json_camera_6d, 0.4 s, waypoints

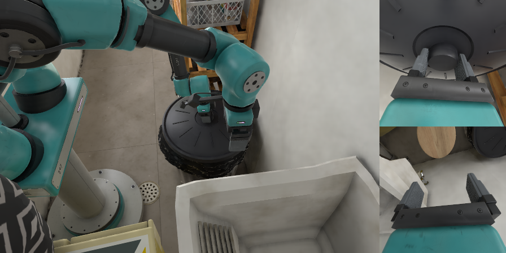R 113 8 672, 4 63 78, -4 -78 63, 94. L 84 -56 1276, 20 62 76, 14 -78 61, 58. Camera 1511, -4 -63 -78
{"right": {"position": [0.113, 0.008, 0.672], "rotation": [-0.998, 0.055, 0.008, -0.037, -0.777, 0.628], "gripper": 0.094}, "left": {"position": [0.084, -0.056, 1.276], "rotation": [-0.971, 0.018, 0.239, 0.135, -0.781, 0.609], "gripper": 0.058}}

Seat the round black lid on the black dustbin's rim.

{"right": {"position": [0.113, 0.008, 0.672], "rotation": [-0.998, 0.055, 0.008, -0.037, -0.777, 0.628], "gripper": 0.094}, "left": {"position": [0.082, -0.049, 1.283], "rotation": [-0.971, 0.018, 0.239, 0.135, -0.781, 0.610], "gripper": 0.048}}
